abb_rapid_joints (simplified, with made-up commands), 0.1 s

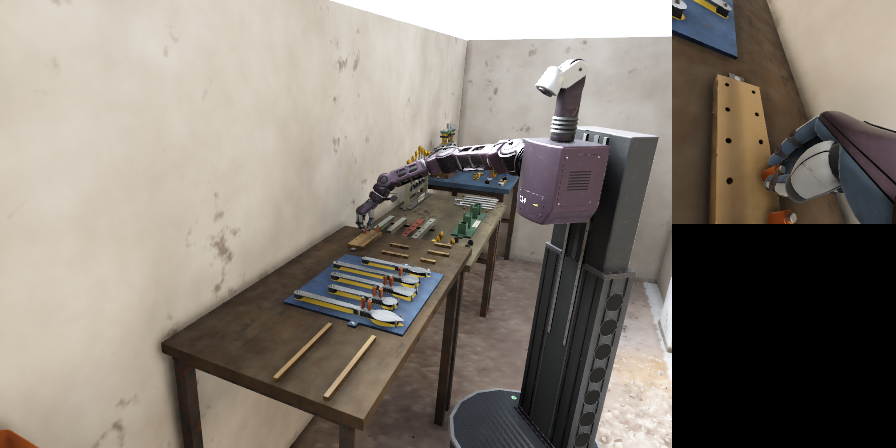R joints 54 75 -81 52 135 -38 -60, 453 -554 865, 0 0 -100, 98 19 0, 6, tips 13 28 105, 20 48 106, 6 46 106, -9 34 55, -18 33 50. Torso joints 703. Base. Camera 922 1104 1462, -20 -93 -32, -98 20 1
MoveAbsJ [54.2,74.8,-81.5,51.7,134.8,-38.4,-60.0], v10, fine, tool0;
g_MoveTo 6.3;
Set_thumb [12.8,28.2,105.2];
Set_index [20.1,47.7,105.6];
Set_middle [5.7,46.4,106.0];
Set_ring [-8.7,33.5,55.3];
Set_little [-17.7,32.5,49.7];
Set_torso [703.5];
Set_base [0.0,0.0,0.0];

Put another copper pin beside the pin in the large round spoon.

MoveAbsJ [54.3,74.8,-81.5,51.8,134.7,-38.4,-59.9], v10, fine, tool0;
g_MoveTo 0.0;
Set_thumb [13.8,43.2,100.2];
Set_index [19.1,43.7,103.6];
Set_middle [4.7,42.4,103.0];
Set_ring [-8.7,33.5,52.3];
Set_little [-17.7,32.5,47.7];
Set_base [0.1,0.0,0.0];
